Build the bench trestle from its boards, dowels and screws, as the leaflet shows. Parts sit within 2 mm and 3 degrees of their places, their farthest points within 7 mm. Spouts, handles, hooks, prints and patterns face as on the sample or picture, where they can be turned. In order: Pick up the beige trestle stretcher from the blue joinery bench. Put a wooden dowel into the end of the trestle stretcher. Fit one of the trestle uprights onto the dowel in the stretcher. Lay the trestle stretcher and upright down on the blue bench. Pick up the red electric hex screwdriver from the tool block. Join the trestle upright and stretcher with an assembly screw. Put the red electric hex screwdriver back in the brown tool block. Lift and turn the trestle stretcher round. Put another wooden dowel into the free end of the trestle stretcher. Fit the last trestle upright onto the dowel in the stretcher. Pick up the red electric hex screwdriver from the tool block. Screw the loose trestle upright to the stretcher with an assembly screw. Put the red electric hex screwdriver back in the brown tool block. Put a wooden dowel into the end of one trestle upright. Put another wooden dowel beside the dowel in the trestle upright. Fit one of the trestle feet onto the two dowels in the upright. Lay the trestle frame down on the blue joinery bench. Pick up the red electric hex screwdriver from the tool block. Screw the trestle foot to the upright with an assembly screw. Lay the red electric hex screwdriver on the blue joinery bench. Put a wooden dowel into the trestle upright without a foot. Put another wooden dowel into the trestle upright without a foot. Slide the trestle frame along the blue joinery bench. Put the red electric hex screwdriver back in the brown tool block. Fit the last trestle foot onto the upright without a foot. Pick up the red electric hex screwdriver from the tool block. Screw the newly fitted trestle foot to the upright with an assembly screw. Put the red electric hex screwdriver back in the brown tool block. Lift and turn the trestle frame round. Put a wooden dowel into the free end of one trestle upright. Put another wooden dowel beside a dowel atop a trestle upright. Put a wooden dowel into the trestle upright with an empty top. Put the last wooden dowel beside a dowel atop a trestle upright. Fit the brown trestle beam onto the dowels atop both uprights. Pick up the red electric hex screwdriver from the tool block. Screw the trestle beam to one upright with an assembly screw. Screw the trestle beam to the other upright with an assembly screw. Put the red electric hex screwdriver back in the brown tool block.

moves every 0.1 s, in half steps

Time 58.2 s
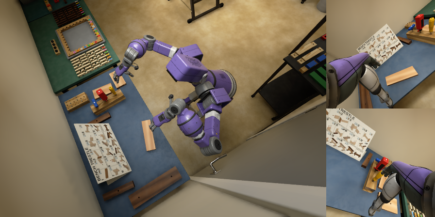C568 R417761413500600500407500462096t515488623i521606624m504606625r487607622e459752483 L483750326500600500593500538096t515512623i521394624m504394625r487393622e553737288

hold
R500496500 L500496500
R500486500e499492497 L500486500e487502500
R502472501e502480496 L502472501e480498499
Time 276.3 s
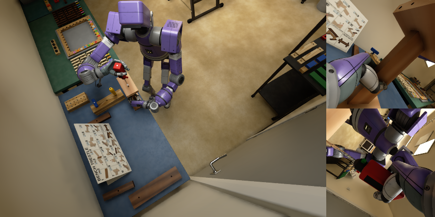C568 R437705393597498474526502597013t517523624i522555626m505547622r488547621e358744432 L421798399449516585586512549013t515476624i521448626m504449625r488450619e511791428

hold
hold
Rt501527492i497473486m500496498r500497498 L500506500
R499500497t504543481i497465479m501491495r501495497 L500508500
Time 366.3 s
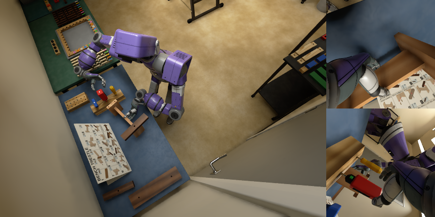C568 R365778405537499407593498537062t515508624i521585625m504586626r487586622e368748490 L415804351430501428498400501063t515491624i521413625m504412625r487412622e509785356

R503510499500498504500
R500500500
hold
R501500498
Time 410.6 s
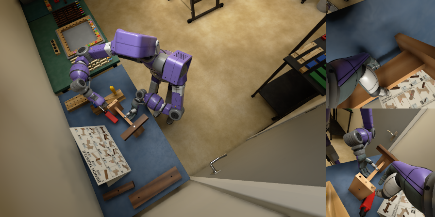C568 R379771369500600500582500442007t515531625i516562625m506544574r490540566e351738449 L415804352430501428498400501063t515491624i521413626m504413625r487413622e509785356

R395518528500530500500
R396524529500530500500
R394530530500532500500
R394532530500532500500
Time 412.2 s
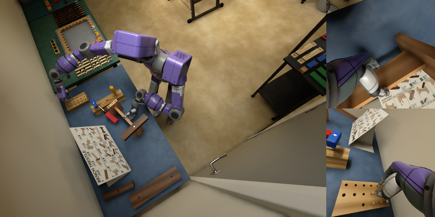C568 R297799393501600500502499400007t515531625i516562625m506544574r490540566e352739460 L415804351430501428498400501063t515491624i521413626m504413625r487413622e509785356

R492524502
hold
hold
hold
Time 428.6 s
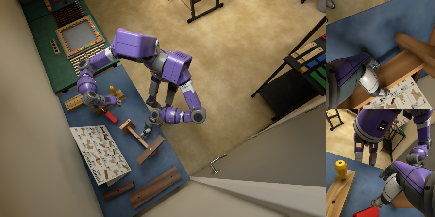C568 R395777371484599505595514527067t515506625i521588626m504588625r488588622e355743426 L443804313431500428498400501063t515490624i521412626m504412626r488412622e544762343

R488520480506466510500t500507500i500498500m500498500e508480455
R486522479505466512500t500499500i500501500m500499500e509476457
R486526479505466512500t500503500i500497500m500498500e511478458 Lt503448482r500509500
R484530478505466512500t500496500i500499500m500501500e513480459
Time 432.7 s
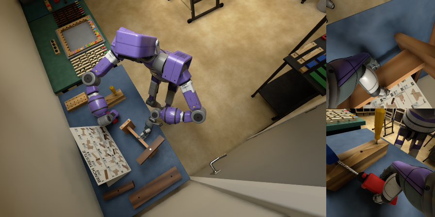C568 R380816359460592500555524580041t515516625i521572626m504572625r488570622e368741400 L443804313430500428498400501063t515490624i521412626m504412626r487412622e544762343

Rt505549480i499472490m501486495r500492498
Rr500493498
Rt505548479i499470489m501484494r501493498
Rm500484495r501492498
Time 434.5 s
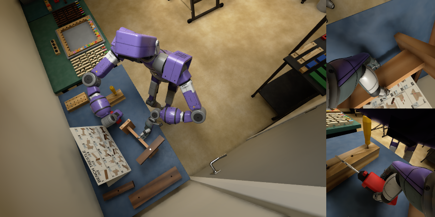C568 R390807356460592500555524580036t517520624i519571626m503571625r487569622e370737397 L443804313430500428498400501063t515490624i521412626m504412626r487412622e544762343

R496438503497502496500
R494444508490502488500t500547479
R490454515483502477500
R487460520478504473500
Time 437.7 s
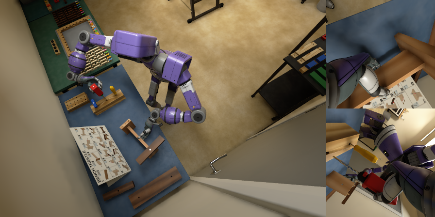C568 R368766393553499415585500553037t514519624i519571626m503571625r487570622e354728475 L443804313430500428498400501063t515490624i521412626m504412626r488412622e544762343

R502508501
hold
hold
R504506500500500504500
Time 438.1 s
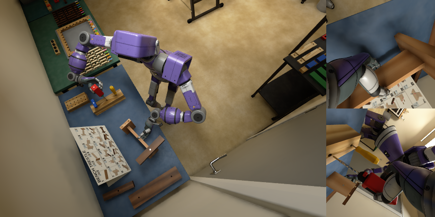C568 R368767393553500415585500553037t514519624i519571626m503571625r487570622e354729475 L443804313430500428498400501063t515490624i521412626m504412626r488412621e544762343

R506512501499500506500
R505516503499500506500
R502518501
R500512500500500500500
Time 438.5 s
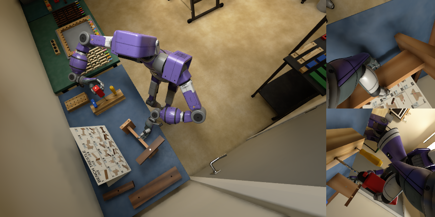C568 R369771393553501415585503553037t514519624i519571626m503571625r487570622e354729475 L443804313430500428498400501063t515490624i521412626m504412626r488412621e544762343

hold
hold
R502514501
R502532501
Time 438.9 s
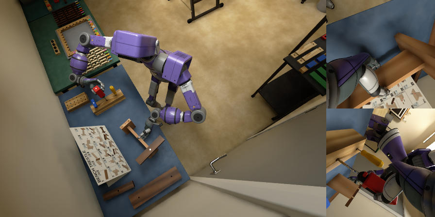C568 R369772393553501415585503553037t514519624i519571626m503571625r487570622e354730474 L443804313430500428498400501063t515490624i521412626m504412626r488412621e544762343

R499546502t500547480
R499548502e494520477
R502544501
R502532501t499537488i501477493m501487496r500494498
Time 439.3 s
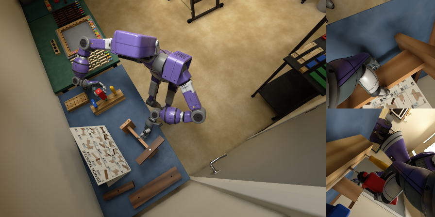C568 R369783393553501415585503553037t514519624i519571626m503571625r487570622e353734470 L443804313430500428498400501063t515490624i521412626m504412626r488412621e544762343

R502520501t499513498i501492499m501496499r500498499
R500506500t500499500i499500500m500501500r500501500
Rt500499500i499501500
Rt500499500i499502500m500502500r500502500
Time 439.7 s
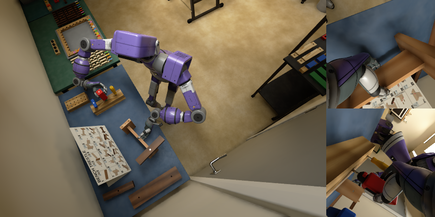C568 R369785393553501415585503553041t515516625i519573626m503572626r487571622e353736469 L443804313430500428498400501063t515490624i521412626m504412626r488412621e544762343

Rt499499500i500502500m500502500r500503500
Rt499495499i500505499m500506499r500506500
Rt500492499i501510499m500510499r500510500
Ri501510500m500510500r500511500
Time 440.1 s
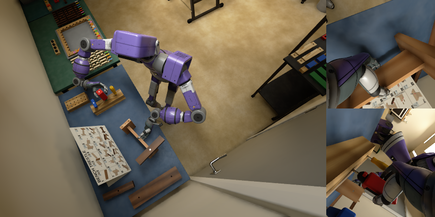C568 R369785393553501415585503553055t514511624i520580625m503580625r487579622e353736469 L443804313430500428498400501063t515490624i521412626m504412626r488412621e544762343

Rt501496500i501506500m501506500
Rt501499500
hold
Rt500501500
hold
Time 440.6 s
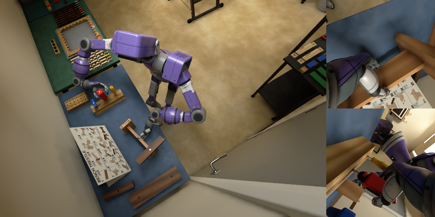C568 R369785393553501415585503553061t515508624i521584625m504584625r487585622e353736469 L443804313430500428498400501063t515490624i521412626m504412626r488412621e544762343

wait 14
L500500500500500500500t500471496i499517499m500511499r500505500
Lt500501500i500501500m500501500r500501500
Li500499500m500499500r500499500
Lt500501500i500498500m500498500r500498500
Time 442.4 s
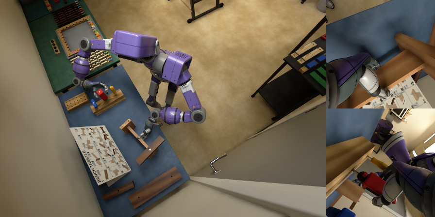C568 R369785393553501415585503553060t515509624i521584625m504584625r487585622e353736469 L443804313430501428498400501067t516493624i521411625m504411626r488411622e544762343

Lt500501499i500498500m500498500r500498500
Lt500502499i500498500m500498500r500497500
Lt500508499i500492500m500492500r500492500
Lt500513500i500490500m500487500r500487500
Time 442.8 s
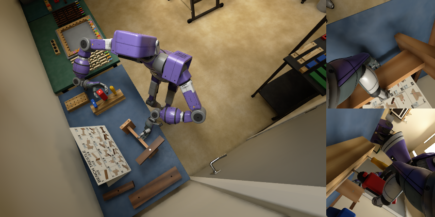C568 R369785393553501415585503553060t515509624i521584625m504584625r487585622e353736469 L443804313430500428498400502079t515498624i521404626m504405626r487405622e544762343

Lr500490500
Lt500505501i500495500m500496500r500496500
Lt500500501i500499500m500502500r500501500
Li500502500m500504499r500503500
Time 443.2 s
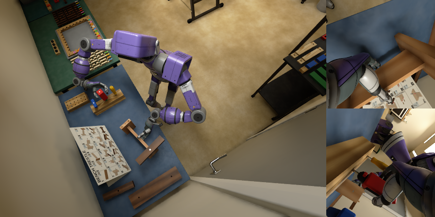C568 R369785393553501415585503553060t515509624i521584625m504584625r487585622e353736469 L443804313430500428498400501092t515506624i521398625m504398626r487398622e544762343

Lt500498500i500504500m500504500r500504500
Li500502500m500503500
Li500500499
R494500511 L509500509i500498498
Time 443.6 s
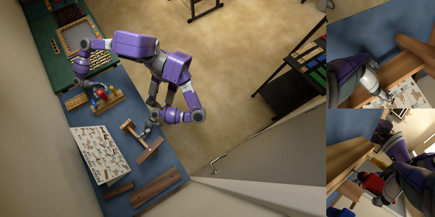C568 R369785394553501415585503553060t515509624i521584625m504584625r487585622e353736469 L443804313430500428498400501085t515504624i521405627m504402625r488402622e544762343

R482500529 L523498526i500497498
R470500548 L537496540496498503500i500496497
R464498560 L547490548489494503500i500496498
R465488554498498499500 L543482548480488503500
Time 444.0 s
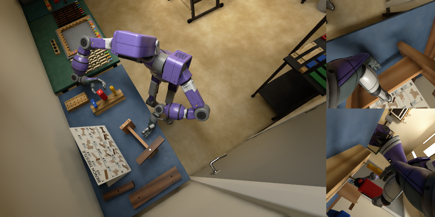C568 R363784404553501415585503553060t515509624i521584625m504584625r487585622e354734472 L451802321433496426499400507086t515504624i521403626m504402625r488402622e550762346

R470470539496494498500 L528472542475480505500
R485446510496490495500 L512462541472476506500
R507424474494486494500 L499454540472474506500e454558523
R530420448493486496500 L487450541476470507500e433564523
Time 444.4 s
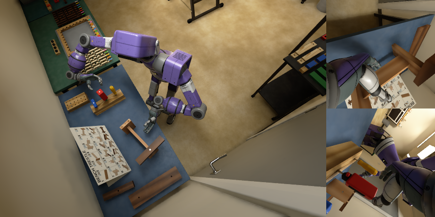C568 R361774405558497419581503558060t515509624i521584625m504584625r487585622e354731473 L454794329444480419500403524087t515504624i521402626m504402625r488402622e546772352

R547426432496486498500 L477444544479468509500
R556440428500492500500 L468440544482466509500e400574547
R562450426504500502500 L461438543486466509500e394578573
R562454426505508503500 L455430542490464510500e386574596
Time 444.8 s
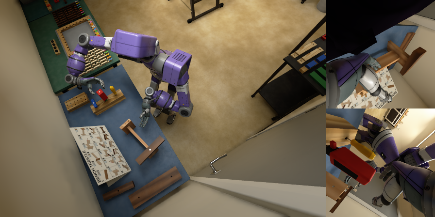C568 R374759388562497422578503562060t515509624i521584625m504584625r487585622e353730471 L448779339470465411498407537087t515504624i521402626m504402625r487402622e526787362

R561458428504514505500 L453422541493464512500e373560607
R552466440503516504500 L452412531501468512500e364536602
R540476455502516501500 L451404519510474512500e356506566
R523486474502512501500 L450402501516488508500
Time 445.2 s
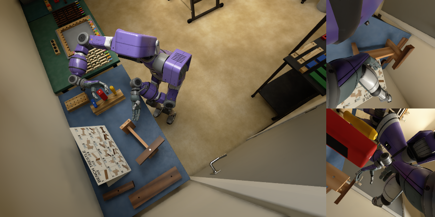C568 R384752376554500416584503554060t515509624i521584625m504584625r487585622e353728471 L439760344493467406498406533087t515504624i521402626m504402625r487402622e497795382

R508496489 L449408482520508504500
L452422467522522501500
L453442464519530499500
L456456463515534497500
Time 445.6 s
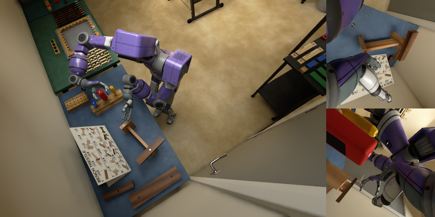C568 R385752376553501415585503553060t515509624i521584625m504584625r487585622e353728471 L428745337477482404501402518087t515504624i521402626m504402625r487402622e477788381

L457466466514536496500e472476472
L457474466512538495500e480474460
L456480468512536495500e486474454
L456484468512536495500e492472446
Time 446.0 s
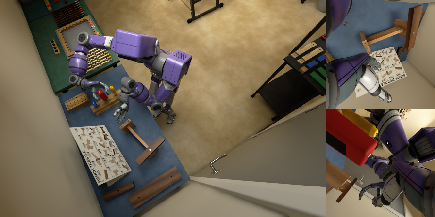C568 R385752376553501415585503553060t515509624i521584625m504584625r487585622e353728471 L417740331452493412501400508087t515504624i521402626m504402625r487402622e472783373

L455486469509538496500e501470439
L458490473507536495500e509472441
L461492475507532495500e509474448
L471494482506524497500e508480464
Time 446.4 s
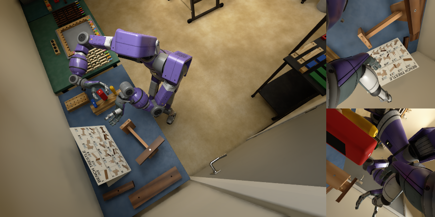C568 R385752376553501415585503553060t515509624i521584625m504584625r487585622e353728471 L408738325432499426499400502087t515504624i521402626m504402625r487402622e472776361

Le505492482
hold
hold
L500500500
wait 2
